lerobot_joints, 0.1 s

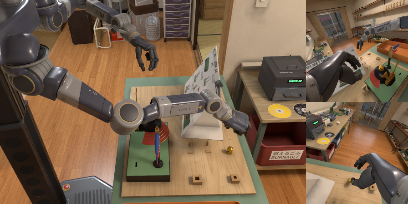R joints 19 66 -66 30 52 -39 41, 763 -216 177, 13 33 -93, 92 -38 -1, 36, tips 14 21 124, 24 72 125, 7 72 125, -10 40 66, -21 40 59. L joints 60 86 -101 111 88 -24 24, 464 65 330, -3 -49 -87, -83 49 -25, 19, tips 15 -30 125, 24 -63 125, 6 -63 126, -10 -40 66, -21 -39 60. Torso joints 716. Base. Camera 310 -951 975, 13 77 -63, 98 -19 -3
{"right_j1.pos": 19.1, "right_j2.pos": 66.2, "right_j3.pos": -66.4, "right_j4.pos": 30.1, "right_j5.pos": 52.3, "right_j6.pos": -39.2, "right_j7.pos": 41.3, "right_grip.pos": 37, "right_thumb_x.pos": 14.5, "right_thumb_y.pos": 21.2, "right_thumb_z.pos": 124.2, "right_index_x.pos": 24.0, "right_index_y.pos": 72.0, "right_index_z.pos": 125.3, "right_middle_x.pos": 6.6, "right_middle_y.pos": 72.3, "right_middle_z.pos": 125.3, "right_ring_x.pos": -10.2, "right_ring_y.pos": 39.9, "right_ring_z.pos": 66.0, "right_little_x.pos": -21.3, "right_little_y.pos": 39.5, "right_little_z.pos": 59.3, "left_j1.pos": 60.0, "left_j2.pos": 86.1, "left_j3.pos": -101.0, "left_j4.pos": 111.4, "left_j5.pos": 87.5, "left_j6.pos": -24.2, "left_j7.pos": 23.9, "left_grip.pos": 19, "left_thumb_x.pos": 14.9, "left_thumb_y.pos": -29.6, "left_thumb_z.pos": 124.8, "left_index_x.pos": 24.2, "left_index_y.pos": -63.3, "left_index_z.pos": 125.3, "left_middle_x.pos": 5.9, "left_middle_y.pos": -63.2, "left_middle_z.pos": 125.6, "left_ring_x.pos": -9.9, "left_ring_y.pos": -40.2, "left_ring_z.pos": 66.0, "left_little_x.pos": -21.1, "left_little_y.pos": -38.8, "left_little_z.pos": 59.7, "t1.pos": 715.7, "forward.pos": 0.0, "left.pos": 0.0, "turn_left.pos": 0.0}

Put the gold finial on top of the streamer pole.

{"right_j1.pos": 16.4, "right_j2.pos": 64.8, "right_j3.pos": -65.5, "right_j4.pos": 24.9, "right_j5.pos": 52.6, "right_j6.pos": -35.2, "right_j7.pos": 39.5, "right_grip.pos": 38, "right_thumb_x.pos": 14.6, "right_thumb_y.pos": 21.0, "right_thumb_z.pos": 124.2, "right_index_x.pos": 24.0, "right_index_y.pos": 72.1, "right_index_z.pos": 125.2, "right_middle_x.pos": 6.5, "right_middle_y.pos": 72.3, "right_middle_z.pos": 125.2, "right_ring_x.pos": -10.3, "right_ring_y.pos": 40.1, "right_ring_z.pos": 65.5, "right_little_x.pos": -21.3, "right_little_y.pos": 39.7, "right_little_z.pos": 58.6, "left_j1.pos": 60.1, "left_j2.pos": 86.1, "left_j3.pos": -101.0, "left_j4.pos": 111.4, "left_j5.pos": 87.6, "left_j6.pos": -24.2, "left_j7.pos": 23.9, "left_grip.pos": 20, "left_thumb_x.pos": 14.8, "left_thumb_y.pos": -29.2, "left_thumb_z.pos": 124.8, "left_index_x.pos": 24.0, "left_index_y.pos": -63.7, "left_index_z.pos": 125.8, "left_middle_x.pos": 5.9, "left_middle_y.pos": -63.2, "left_middle_z.pos": 125.6, "left_ring_x.pos": -9.9, "left_ring_y.pos": -40.3, "left_ring_z.pos": 65.9, "left_little_x.pos": -20.9, "left_little_y.pos": -38.7, "left_little_z.pos": 59.8, "t1.pos": 715.8, "forward.pos": -0.1, "left.pos": 0.1, "turn_left.pos": 0.0}
